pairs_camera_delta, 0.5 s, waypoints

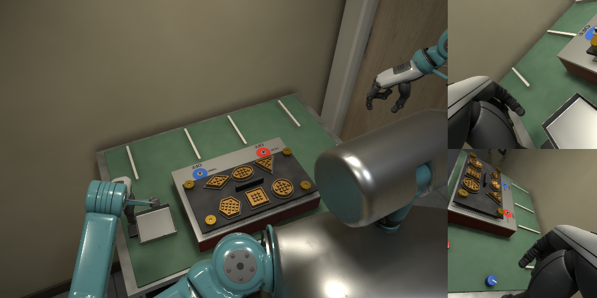R 424 -113 956, 4 68 73, -97 -14 18, 29, tips 15 16 124, 15 77 126, 6 43 74. L -235 151 905, 3 67 74, 29 70 -65, 38, tips 15 -11 124, 15 -83 126, 7 -44 74. Base. Camera 1683, -3 -68 -73

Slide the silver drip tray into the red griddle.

R: position x=+1 y=-1 z=+0 rotation rx=+0.2 ry=+0.4 rz=+0.8 grip=-1 thumb thumb_x=+0 thumb_y=-1 thumb_z=+0 middle middle_x=+0 middle_y=+0 middle_z=+0 | L: position x=-10 y=+44 z=+33 rotation rx=-0.4 ry=-0.4 rz=+0.0 grip=+1 thumb thumb_x=+0 thumb_y=-1 thumb_z=+0 index index_x=+0 index_y=+1 index_z=+0 middle middle_x=+0 middle_y=+0 middle_z=+0 | base forward=+0 left=+0 turn_left=+0.0
